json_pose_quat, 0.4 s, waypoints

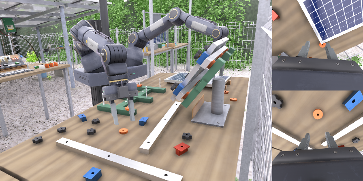R 723 -371 72, 24 -7 -97, 26 97 0, 48. L 649 303 102, 0 0 -100, 26 97 0, 48. Base. Camera 1263 -709 362, -77 57 -29, 60 80 -5
{"right": {"position": [0.723, -0.371, 0.072], "rotation": [0.127, 0.127, 0.984, -0.017], "gripper": 0.048}, "left": {"position": [0.649, 0.303, 0.102], "rotation": [0.000, -0.129, -0.992, 0.000], "gripper": 0.048}, "base": [0.000, 0.000, 0.000]}

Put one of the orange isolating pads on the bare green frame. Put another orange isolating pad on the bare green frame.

{"right": {"position": [0.723, -0.371, 0.071], "rotation": [0.126, 0.128, 0.984, -0.017]}, "left": {"rotation": [0.001, -0.129, -0.992, -0.001]}, "base": [0.011, 0.078, -0.090]}
